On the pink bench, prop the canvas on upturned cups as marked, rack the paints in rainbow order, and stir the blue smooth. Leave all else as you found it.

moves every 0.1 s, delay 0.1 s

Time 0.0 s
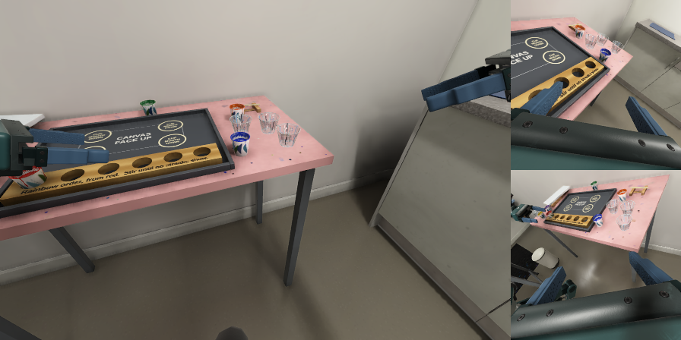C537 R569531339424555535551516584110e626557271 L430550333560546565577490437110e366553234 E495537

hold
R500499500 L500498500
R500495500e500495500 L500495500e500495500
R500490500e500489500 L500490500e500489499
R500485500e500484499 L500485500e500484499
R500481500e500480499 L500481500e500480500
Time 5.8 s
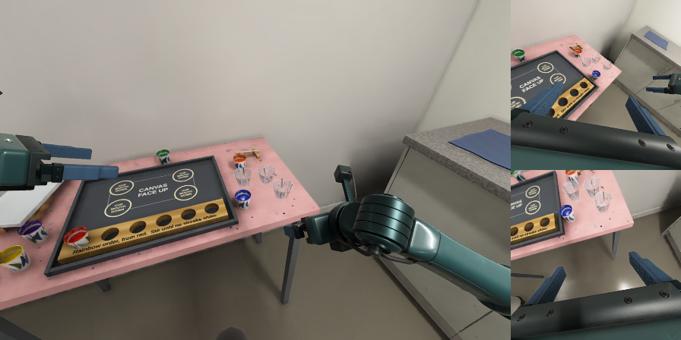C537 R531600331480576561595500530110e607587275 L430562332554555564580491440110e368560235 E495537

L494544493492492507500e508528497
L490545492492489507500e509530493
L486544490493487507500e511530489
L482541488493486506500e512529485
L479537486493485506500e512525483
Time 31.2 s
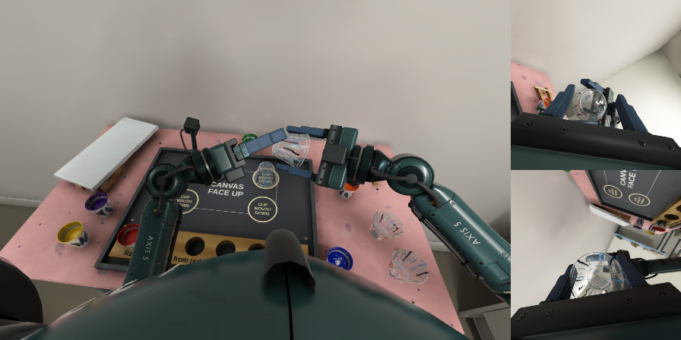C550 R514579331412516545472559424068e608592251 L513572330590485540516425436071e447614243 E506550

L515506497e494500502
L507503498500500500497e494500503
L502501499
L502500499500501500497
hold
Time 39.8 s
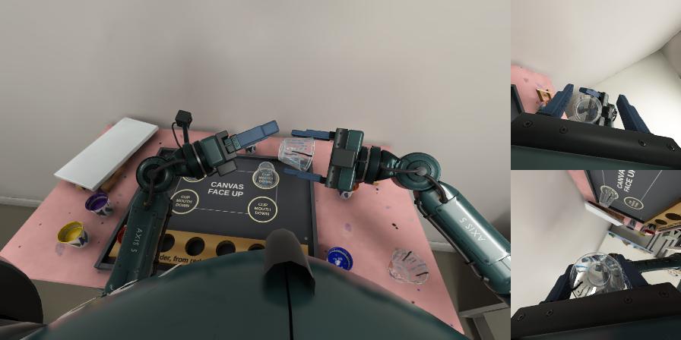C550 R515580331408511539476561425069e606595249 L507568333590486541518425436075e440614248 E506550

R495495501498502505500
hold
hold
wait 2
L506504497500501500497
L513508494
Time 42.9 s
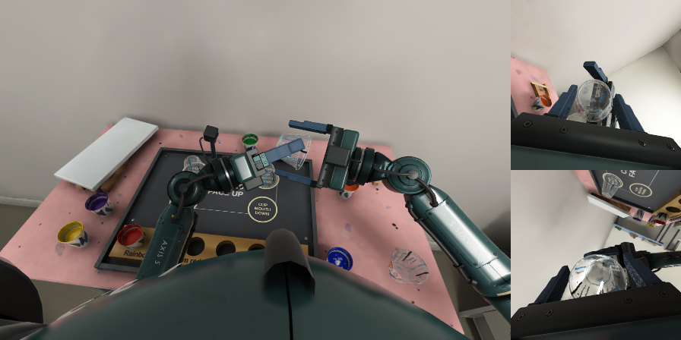C550 R514578331409508540472559424092e604596249 L519574329591487539517425436063e445614244 E506550

R512505497501500499500 L491500501501501502500
R521509495502499497500 L485502501502501505500
R527513491506496492500 L483510501503502511500e482499508
R528516485511493485500 L486521499505503519500
R527518482514491482500 L489531498506504525500
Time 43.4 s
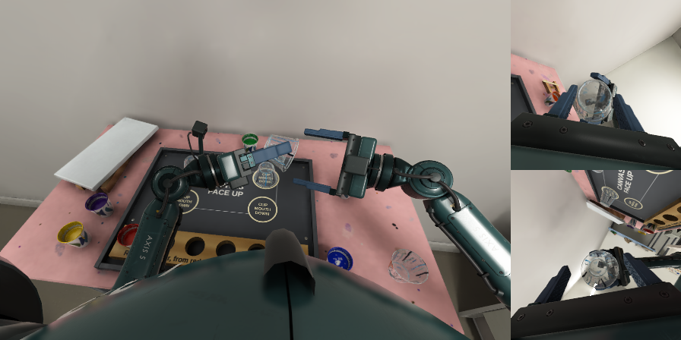C550 R526584327408516536484569429092e611592242 L512579329593501536527432432063e437614247 E506550

R525518482515491481500 L489537498507505529500
R525518482516491479500 L489538498508506531500
R526518481516490478500 L489537498508506530500
R527519480516489478500e516481484 L489536498507505529500e485493516
R527519480517489478500 L488535498507505529500
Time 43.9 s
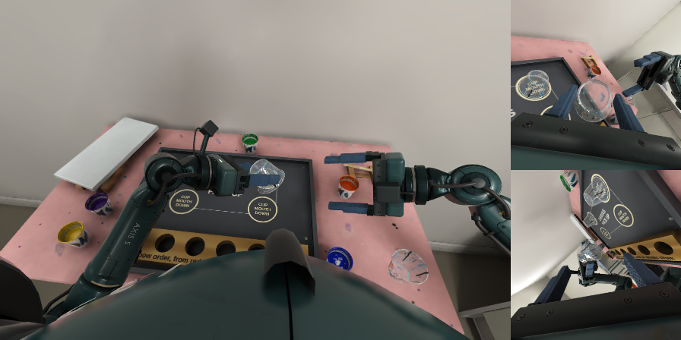C550 R540594316414542528527585455092e621582234 L506599328582547531550465421063e423610257 E506550

R527519481517490478497 L488534498507505528500
R526517483516490479496 L487534498507505528500
R526517483515490480500 L489527499506504523500
R528518483516491479497 L493517500504502515500
R527517483516491479500 L497508499502501508500
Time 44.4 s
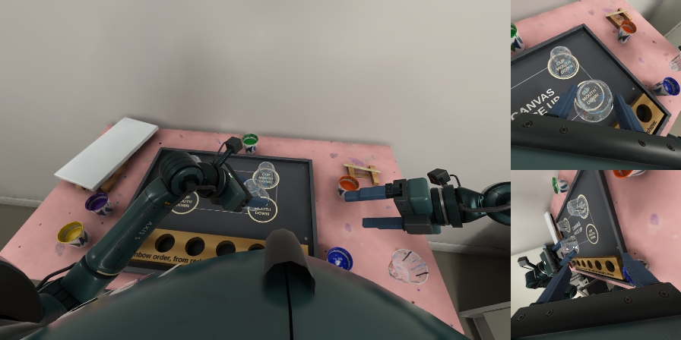C550 R555604307431565531566575490085e630566223 L500615328557575533552498415063e419607264 E506550

R524515485515491481497e510465484
R523514486514491482500e502483479 L499500500
R525515484515491481497e493502468
R528516483516490479500e487512459
R530516482516490477500e482513456
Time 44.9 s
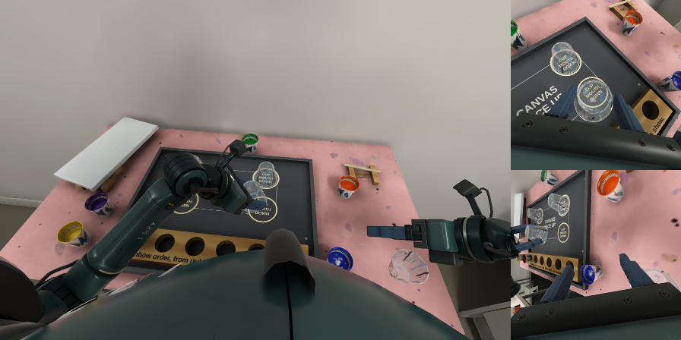C550 R569612298452576542587543522079e629559208 L500615328555577533552500415063e419606265 E506550

R529516483516491478500e475516453
R526515485515492480500e469521454
R522512488513493483500e468520462
R515508491509494488500e476513474
R509504494505496493500e485506486
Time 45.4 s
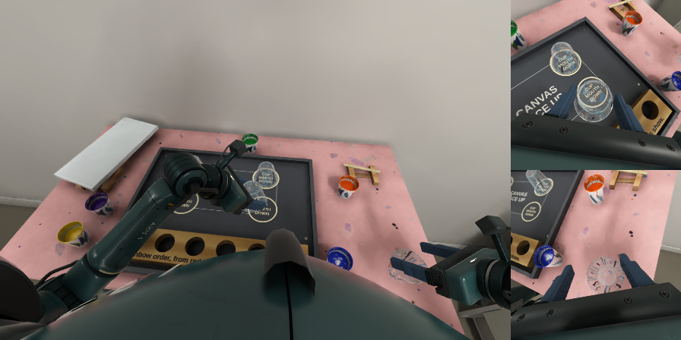C550 R582619291470577557591505541079e617567189 L500615328555577533552500415063e419607265 E506550

R504502498
hold
hold
R499505502 L504505502
R497511505 L508510505
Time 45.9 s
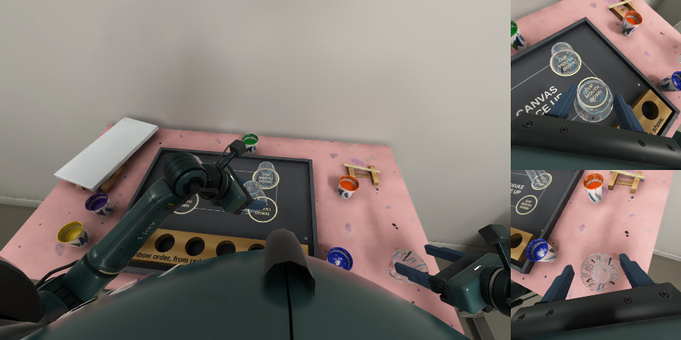C550 R583620290472576558590500543079e613569185 L500616328555577533552500415063e419607265 E506550

R497520508 L512517508
R497526508500500499497 L514522509
R498524505 L511526507
R499518502500501500497 L508526505e508504494
R499510500 L504521502e505504493
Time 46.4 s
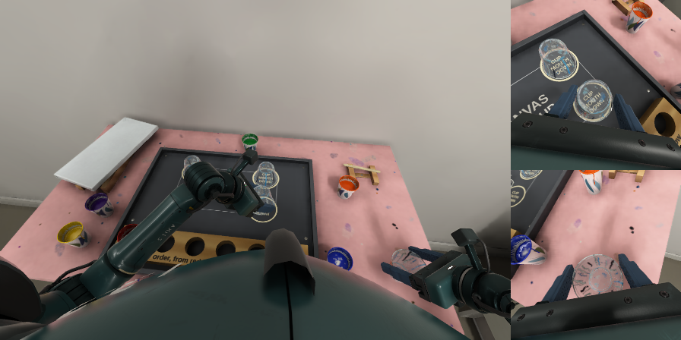C550 R582632294473577558591500542073e612576189 L507628332555577533552500415063e425608264 E506550

R500504500500500500497 L501515500
L500508500
R500501500500500500497 L499504500499500500515
L499504500
hold
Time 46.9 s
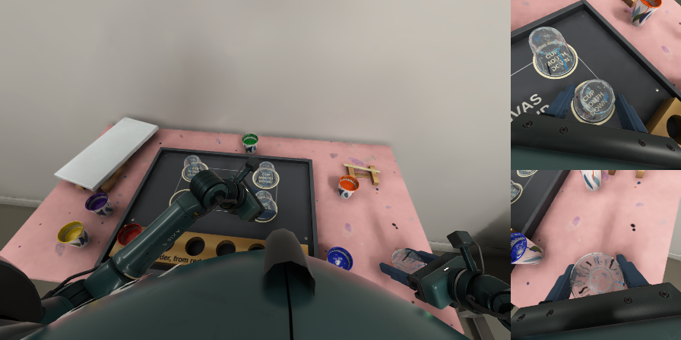C550 R582633294473577558591500542070e612576189 L507632332555577533552500415073e425609263 E506550

hold
hold
hold
R500493500 L500493500
R499484500499500501500 L499485499
R496474502498502503500 L497472499500500499500
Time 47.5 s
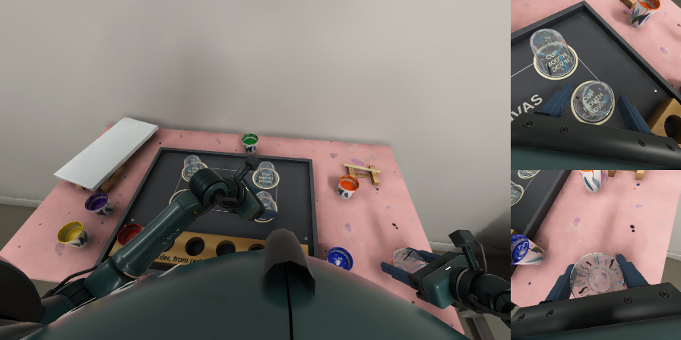C550 R582630294472577558591501542069e612575189 L507629332555577533552499415078e425609263 E506550

R491468506496504506500e509496509 L496461498499499496500
R481470511491508513500e513503522 L498459499498498490500
R472475515486511519500 L501462500496497485497
R469479516485513522500 L503464500495496480500
R468481516485513522500 L504464501494496475500e504505485
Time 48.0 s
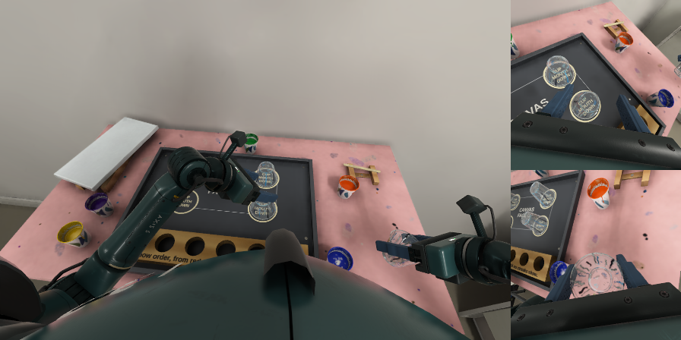C550 R570615299460578549592532524069e618578202 L506608331569564532554483417075e423608264 E506550

R468482516484513522500 L504463502493495473500
R468482518484513522500 L504462502493495472500
R466481519484514524500 L503463502494495472500
R466479519484515524500 L502464502494495473500
R467479518484514523500 L501464502494495474500
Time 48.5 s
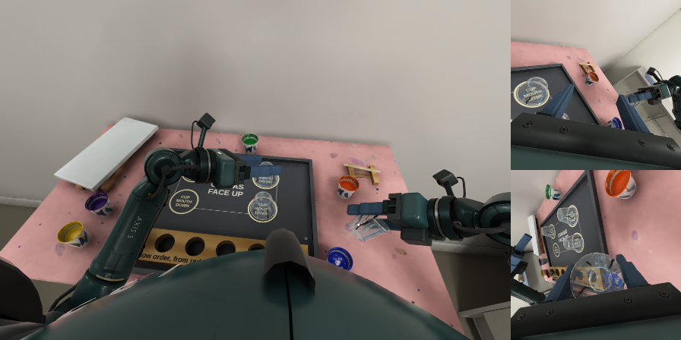C550 R552604309439569539570570486069e615589222 L508588332591525534542447426075e428611255 E506550

R468480518485513523500 L501464503494495475500
R468480519485514523500 L500465503494495475500e524506486
R469480519485514522500 L500467502494496476500e526505486
R470480518485513522500 L500476502496497483500
R470480519485513522500 L500487501498498490500
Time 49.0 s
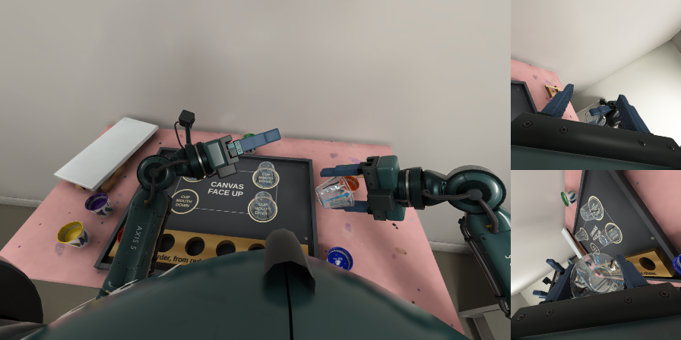C550 R536594318424552538533582453069e605598234 L508571333591491539521427435075e438614250 E506550

R470480520485513522500 L499495500
R470479519485513522500
R470479519485513522500
R472481519485513521500 L501500500
R480486514489510515500
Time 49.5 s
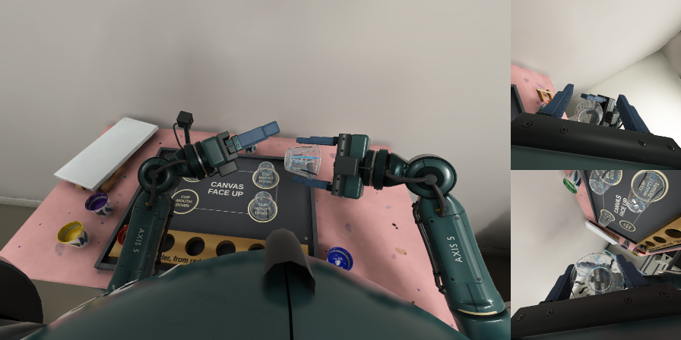C550 R518582330416528547481565426069e585608245 L508569333590486541518425436075e441614248 E506550

R488491508494506509500
R495496503497502504500 L500500500
hold
R501500500500500500500
hold
hold
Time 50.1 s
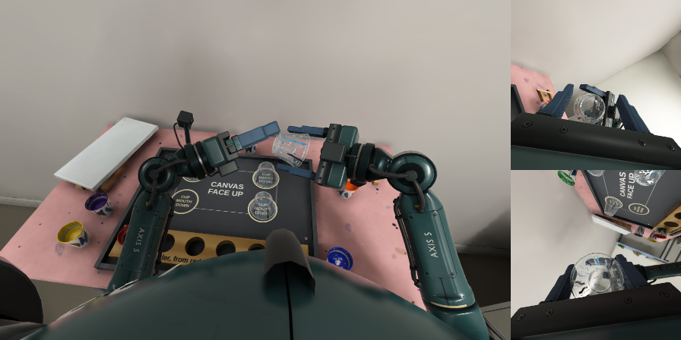C550 R515580332416524549472558424069e581609246 L508569333590486541518425436075e441614248 E506550

hold
L505503498500500500497
L510507495500500499496
L518511492
L524513491499501500497
L521509494
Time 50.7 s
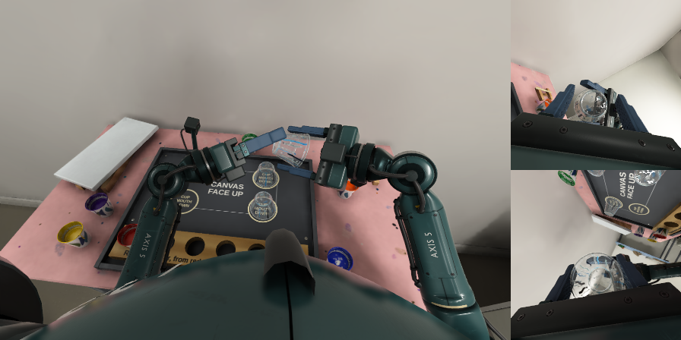C550 R515580332416524549472558424069e581609246 L514572331590486541517425436068e444614244 E506550

L514506497500500500497
L507503499
L502501499500500500497
L501500500
hold
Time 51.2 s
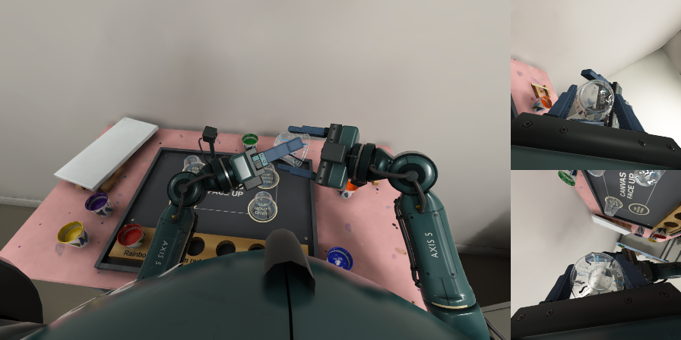C550 R515580332416524549472558424069e581609246 L519575330590486541517425436063e446614243 E506550

hold
R499501500500500500503
hold
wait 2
L499500500500500500497
L499500500500500500496
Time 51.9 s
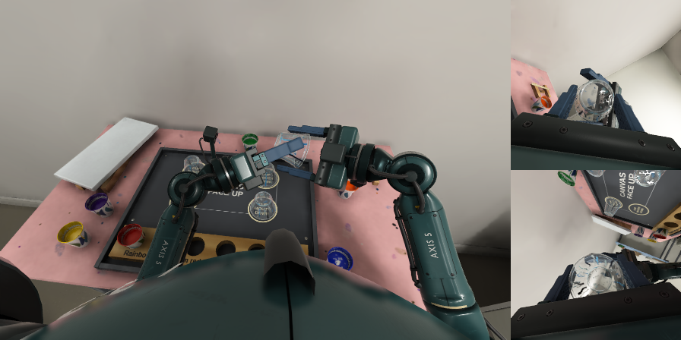C550 R515580332416524549472558424072e581609246 L519574330590486540517425436063e447614243 E506550

L500500500500500500509
L500500500500500500497
L500500500500500500509
R500500500500500500520
hold
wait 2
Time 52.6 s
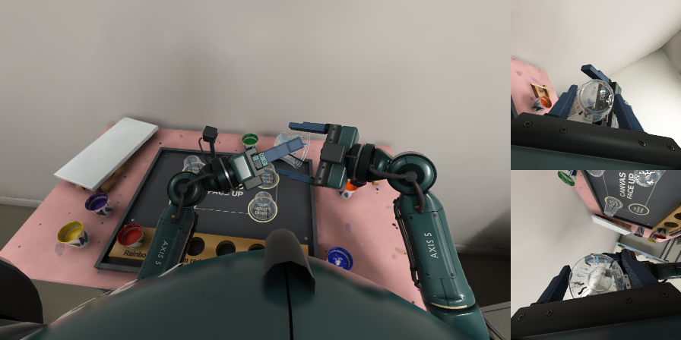C550 R515580332416524549472558424091e581609246 L519574330590486540517425436062e446614243 E506550

R501500500
R504501500 L499500500
R509503499 L497500501
R518506497502499497500e509499492 L489499501500500502500
R525509495504497493500 L480501502500499505500
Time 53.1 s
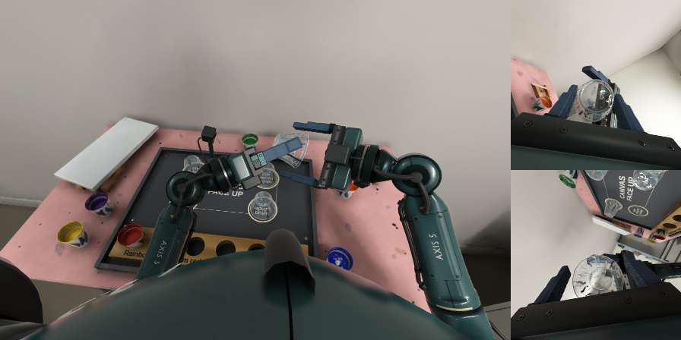C550 R519581331417525549474560424092e583609244 L517574330591487540518425436062e445614244 E506550

R526510494508493487500 L467510503500497511500e476499500
R524511494511490481500 L457521503499496518500e466497499
R523511493513489478500 L454527502499495523500e461495499
R522510493513488477500 L454531502499495526500e461493499
R523510493513488476500 L453532502499495527500e462491498
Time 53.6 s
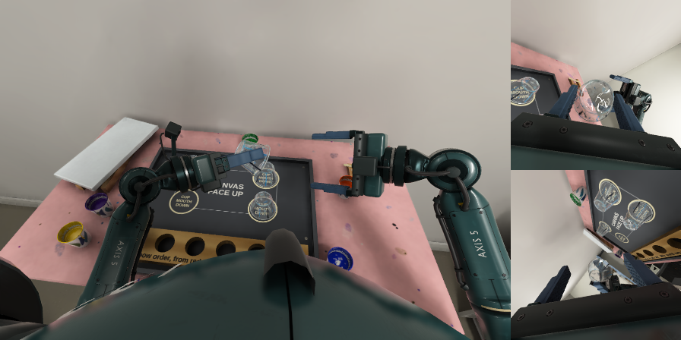C550 R533587328421545542511577437092e598602244 L494586331586519547548436440062e427612243 E506550

R523510494514488476497 L452532502499494526500e464489496
R523510494514488477496 L449534502499494527500e466488495
R523510494513488477500 L447535502499494529500
R524510495513488476497 L448533502499494528500
R524509495514488476500 L450531502499494527500
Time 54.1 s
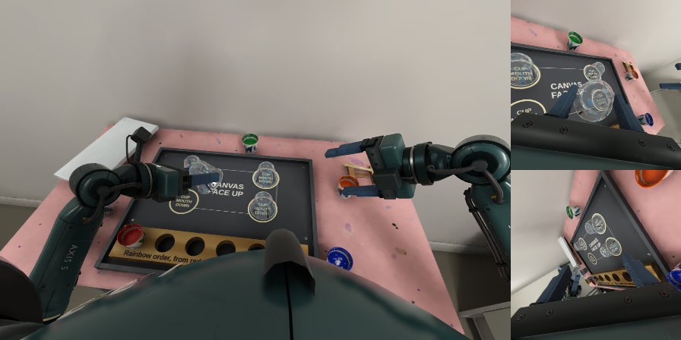C550 R546593325437567540558574467085e610592244 L466604332559559555580469448062e408606240 E506550

R524509495514488477497 L452529501499495526500
R524509495513488477500 L455526501499495523500
R524508495513488476497 L468518501499496516500
R525508495514488476500 L483509500500498509500
R525508496514488477497 L493504500500499504500
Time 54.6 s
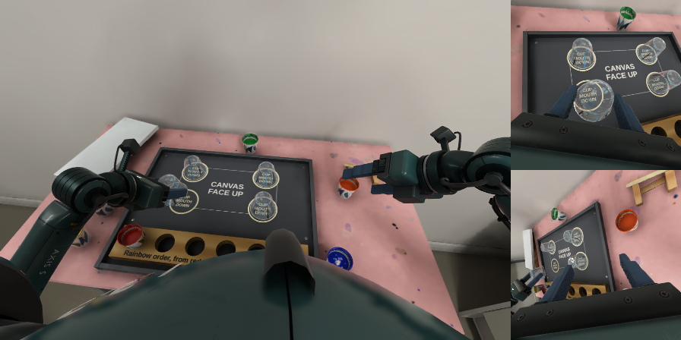C550 R559597322461578548590544501079e620583238 L446615333530576558589499455062e400600237 E506550

R524507496513488477500
R523506496513489477500
R521505497512490480500 L501500500500500500500
R515503498509492485500
R509502499505495491500
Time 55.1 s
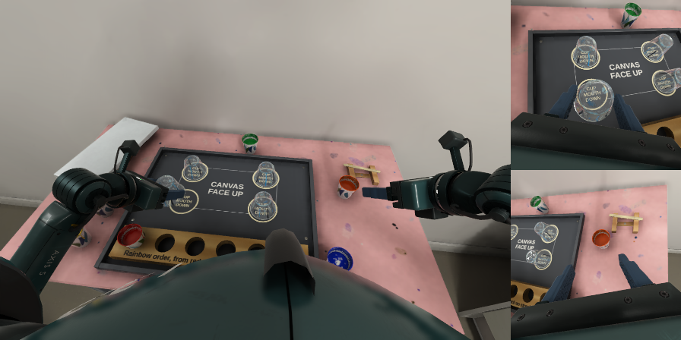C550 R571600320481577560597504525076e626573229 L446616333529576558590500456062e399600238 E506550

R504501499502498496500
hold
R500500500
hold
L500501500
L501504503
L503509506
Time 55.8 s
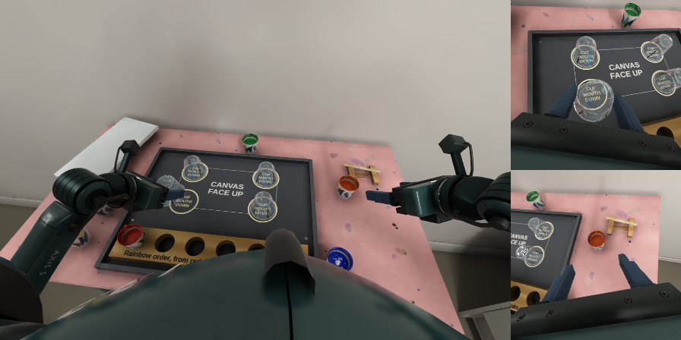C550 R572601320482577562596500527076e627572228 L446616333529576558590500456062e400600237 E506550

L506517510
L507523513
L505526511
L503524506e510506498
L501518502
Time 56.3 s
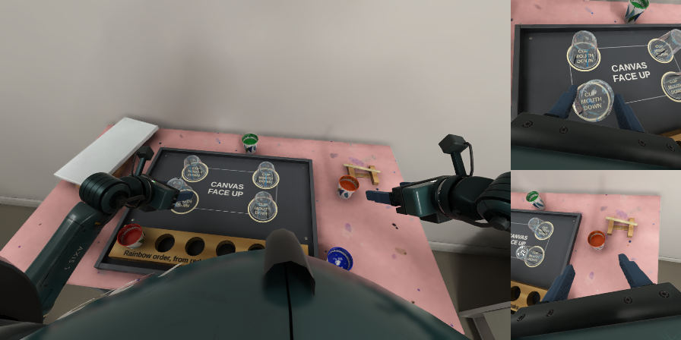C550 R572601320482577561596501527076e627572228 L449627338529576558590500456062e405604239 E506550

L501513500
L500507500
L500503500500500500516
hold
hold
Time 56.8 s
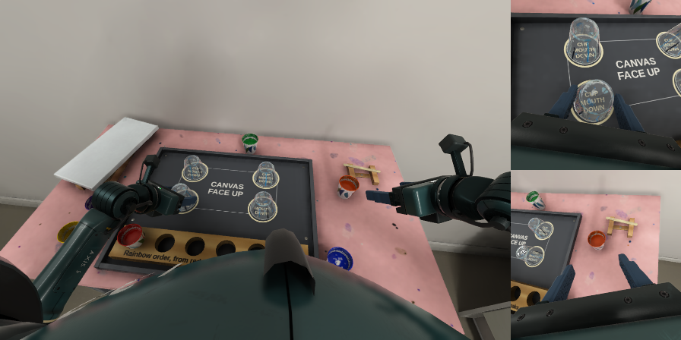C550 R572601320482577562596501527076e627572228 L449632339529576558590500456065e406604238 E506550

hold
hold
hold
L499492499
L498482498
L498469498502500500500
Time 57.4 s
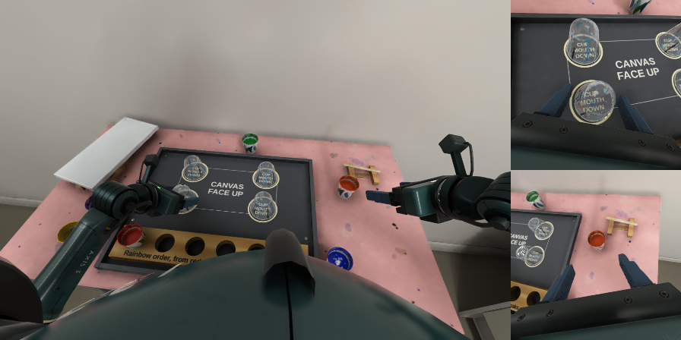C550 R572601320482577561596501527076e627572228 L449630338529576558590500456078e405604239 E506550

L497458500505498498500
L496454505510494496500
L496454509516492493500
L495456512520494492500
L494459515521498492500
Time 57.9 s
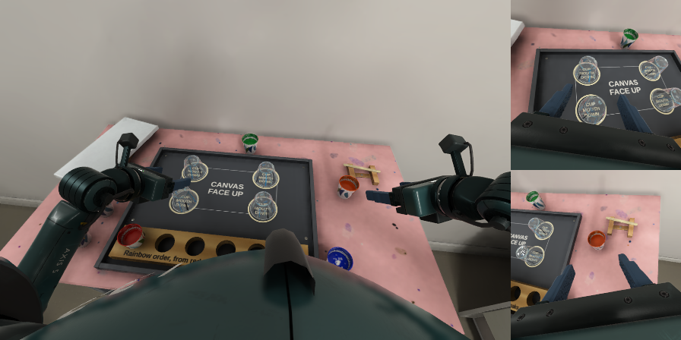C550 R572601320482577561596501527076e627572228 L447606340529561574593501463078e405604236 E506550

L492459518520508492500
L489457520519516492500
L486458522517515488500
L484461524513511482500e481484514
L485468521509504475500e505504511
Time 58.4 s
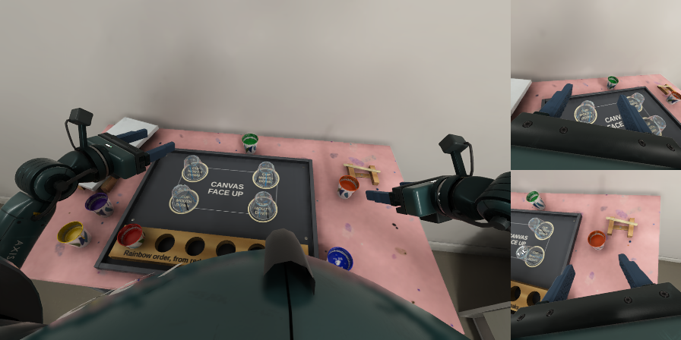C550 R572601320482577562596500527076e627572228 L441584351552526582585498447078e392594239 E506550

L487476517506498470500
L490484513505494468500
L491488511504492468500
L491490510504491469500
L491492510504491469500
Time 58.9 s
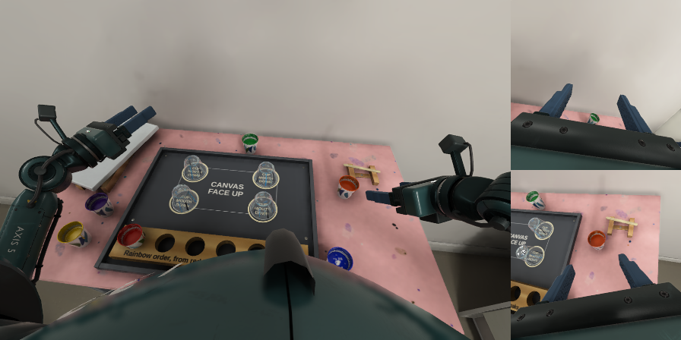C550 R572601320482577561596501527076e627572228 L434573359549486586576458450078e409606241 E506550

L491494509503491470500
L491495508502491472500
L490496507502491471500
L489497508501491470500
L487499510500491469500
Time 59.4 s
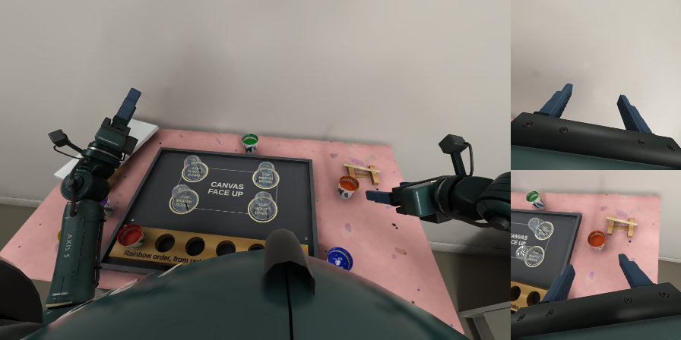C550 R572601320482577561596500527076e627572228 L429570363522463590553426457078e429613243 E506550

L486502512499492469500
L485505514497492469500
L484508515496492469500
R500500500 L483512515495492469500
L483515515494491469500
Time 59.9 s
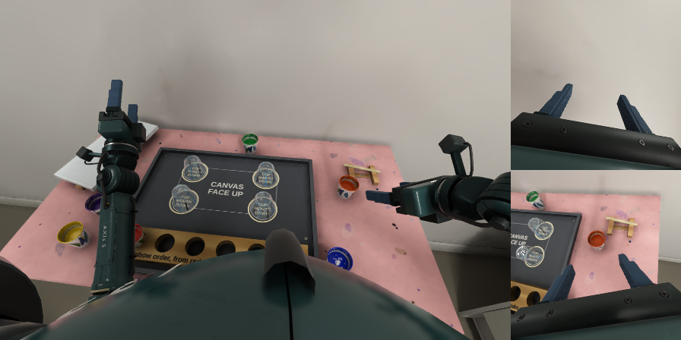C550 R572601320482577562596501527076e627572228 L420572371481466592502406466078e440614250 E506550

L483518514492489471500
L484520513490488472500
L486522512488487474500
L487524511484486477500
L487525510481486480500
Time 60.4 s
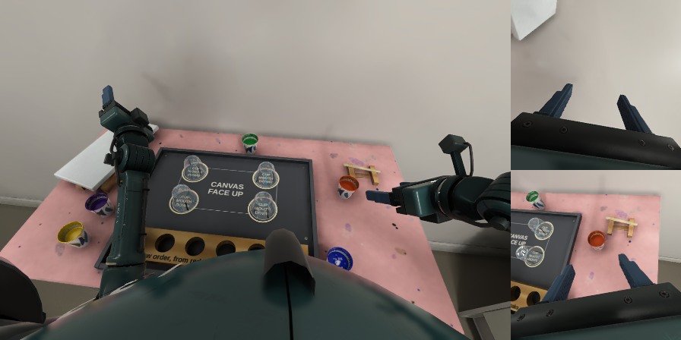C550 R572601320482577562596501527076e627572228 L412582378453496588461411475078e443612260 E506550

L487526509479487484500
L487532510476489490500
L486537511473490496500
L485541512475493504500
L485541512479497510500
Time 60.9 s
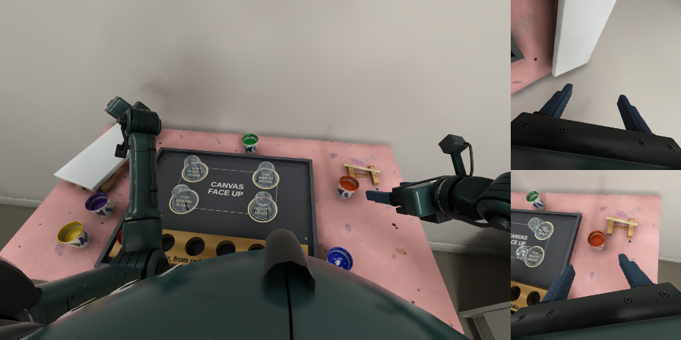C550 R572601320482577562596501527076e627572228 L404601385437546563443418503078e448603282 E506550

L488532509486500509500
L493520506493501506500
L497509503498501504500
hold
L500501499
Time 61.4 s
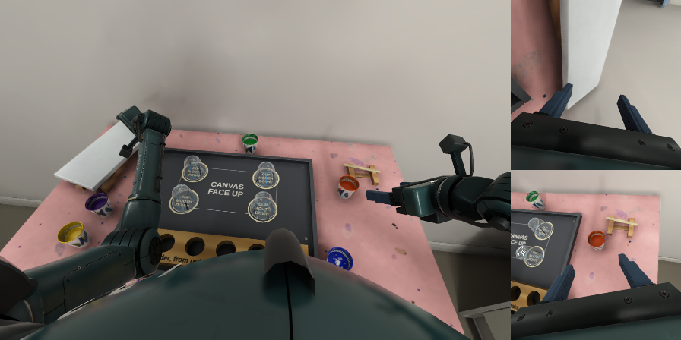C550 R572601320482577561596501527076e627572228 L399613388431548554454413518078e444601285 E506550

hold
L500500500
hold
L500502500
L500507500
L499515499
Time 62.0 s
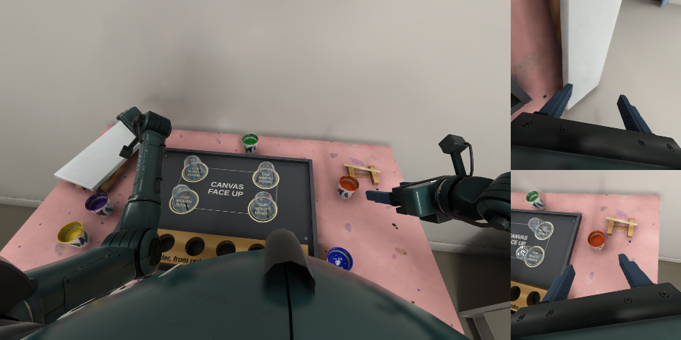C550 R572601320482577562596501527076e627572228 L399614388431548554454413518078e444601284 E506550

L497523499500500499500
L494525501
L489520503
L486513504500499500500
L485508505
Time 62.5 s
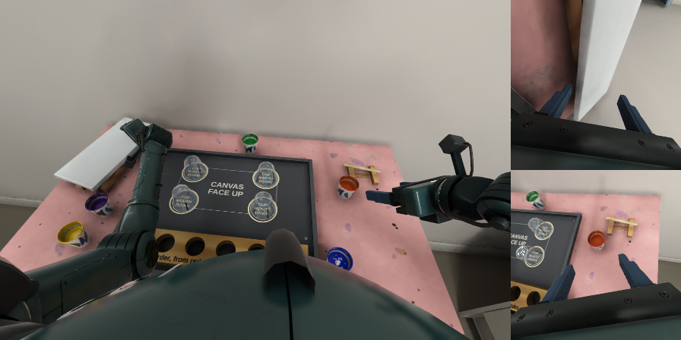C550 R572601320482577562596501527076e627572228 L396625389431548554453413518078e441601285 E506550

L487504505501500501500
L492501502502500502500
L498498501503500502482
L500496500504500503500
L501495499504500504469
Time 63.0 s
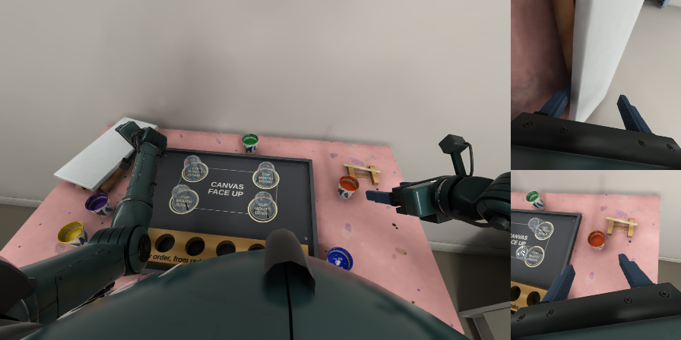C550 R572601320482577561596501527076e627572228 L391626391430545555455412514072e439600285 E506550

L502495498504499504500
L501493499504499504473
L502495499504499504500
L502495499504499504477
L502497499503500503500
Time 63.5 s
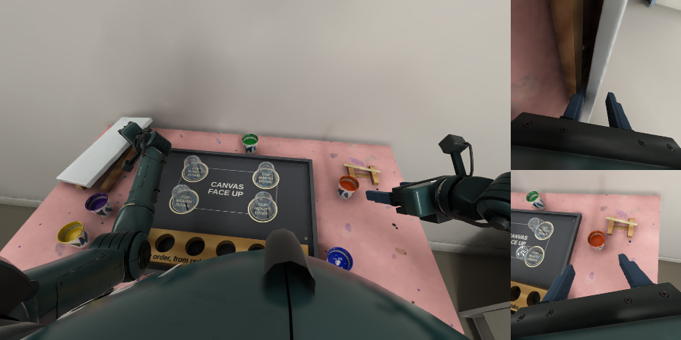C550 R572601320482577561596501527076e627572228 L392623390426534557463408507028e439602283 E506550

L501497499502500502486
hold
hold
L500501500500500500500
L500501500500500500494
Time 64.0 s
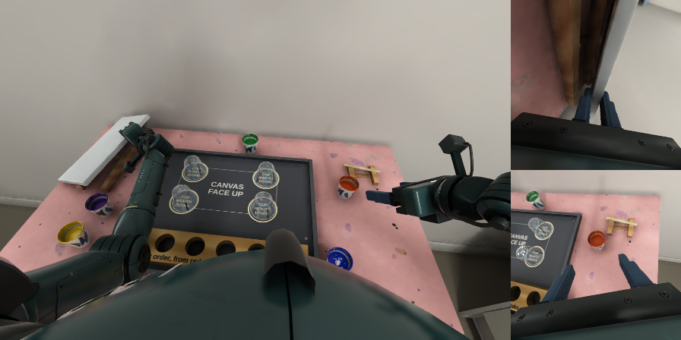C550 R572601320482577562596501527076e627572228 L393622390425531558465406504016e439602283 E506550

hold
hold
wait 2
L500495498
L500487495
L503476490500502500500
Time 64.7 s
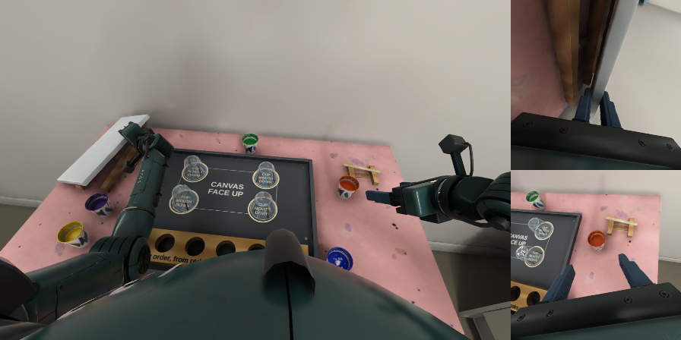C550 R572601320482577561596501527076e627572228 L393619389425531558465407504016e440603281 E506550

L509470484500504501500
L522470480501509502500
L534474479502514502500
L543481477502517503500
L548487475501520503500
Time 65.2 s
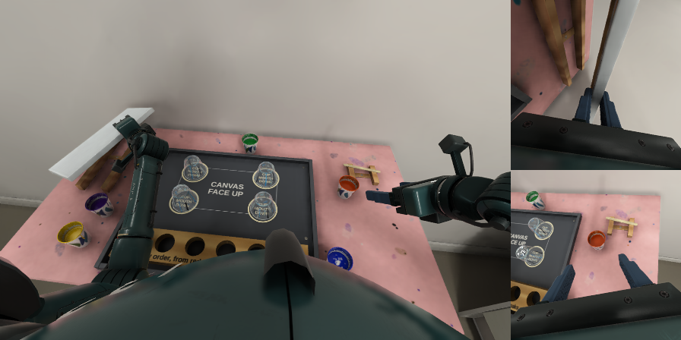C550 R572601320482577561596501527076e627572228 L404606379435529570467406509015e441609270 E506550

L551493474501521503500
L552496473502521503500
L554498472502522503500
L556499470502522503500
L556499470502522502500
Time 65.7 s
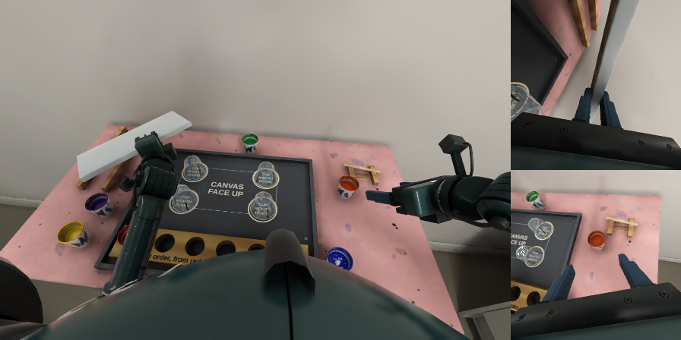C550 R572601320482577561596501527076e627572228 L433603364467525591478404518015e438614246 E506550

L554499471501522502500
L553501471501522503500
L553502471502521503500
L553503471502521502500
L553505470501521502500
